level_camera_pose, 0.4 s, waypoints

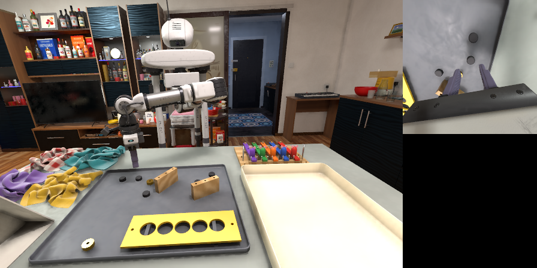R -272 323 638, 0 100 0, -35 0 94, 43. Base. Camera 411, -1 33 95, 100 4 0
R432581409500600500465500594043 B500500500

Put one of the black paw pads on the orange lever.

R432598410500600500462500593043
